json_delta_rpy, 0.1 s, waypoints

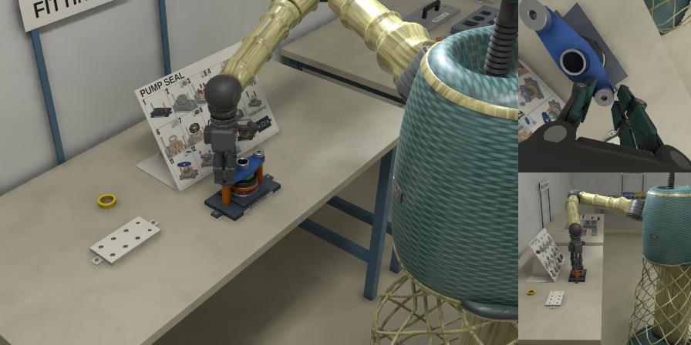R 523 -370 119, 0 0 -100, 19 98 0, 38. Base. Camera 590 1016 1112, -9 -81 -58, -99 11 0

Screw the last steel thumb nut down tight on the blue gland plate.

{"arm": {"position": {"x": 0.7, "y": 0.5, "z": 0.9}, "rotation": {"roll": 0.0, "pitch": 0.0, "yaw": 24.0}}}
